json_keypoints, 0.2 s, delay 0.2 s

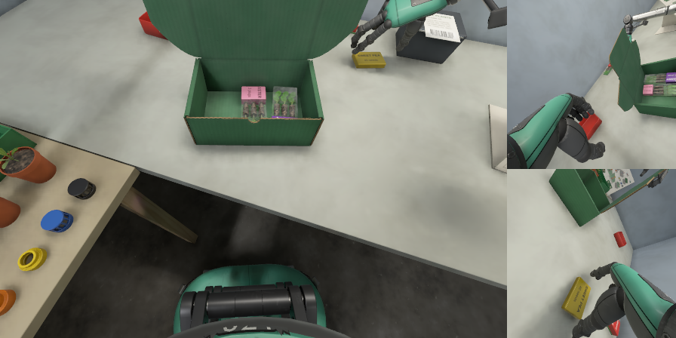R 686 -344 46, 32 -1 -95, 3 100 0, 96, tips 15 -10 124, 23 102 126, 6 104 125, -10 41 66, -22 40 59. L 602 242 275, 9 -11 -99, -66 74 -14, 56, tips 15 -11 124, 21 -83 125, 4 -83 125, -12 -83 121, -28 -86 109. Base. Head -3 46. Camera 199 -4 357, 46 -4 -89, -5 -100 2
{"right": {"points": [647.8, -343.0, 160.0, 684.9, -401.8, 46.3, 688.0, -285.9, 46.5], "thumb": [15.2, -10.0, 123.6], "index": [23.5, 101.6, 125.7], "middle": [6.2, 103.7, 125.4], "ring": [-9.9, 40.6, 65.5], "little": [-21.6, 39.5, 59.0]}, "left": {"points": [590.4, 255.0, 393.4, 576.5, 270.7, 269.2, 626.8, 214.1, 280.0], "thumb": [15.2, -11.5, 124.0], "index": [20.6, -82.9, 125.1], "middle": [3.7, -83.0, 125.1], "ring": [-12.1, -83.4, 121.3], "little": [-27.7, -85.6, 109.3]}, "base": [0.0, 0.0, 0.000], "head": [-0.052, 0.804]}

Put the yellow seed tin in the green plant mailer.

{"right": {"points": [648.3, -342.6, 129.1, 686.0, -400.9, 15.4, 687.6, -284.9, 15.6], "thumb": [15.2, -10.2, 123.6], "index": [23.6, 103.8, 125.5], "middle": [6.2, 103.5, 125.7], "ring": [-9.9, 40.6, 65.6], "little": [-21.3, 39.5, 58.4]}, "left": {"points": [590.7, 254.9, 393.1, 576.6, 270.7, 268.9, 627.1, 213.9, 279.6], "thumb": [15.4, -12.1, 124.6], "index": [20.6, -81.9, 126.0], "middle": [3.7, -83.2, 125.1], "ring": [-12.1, -83.5, 121.3]}}
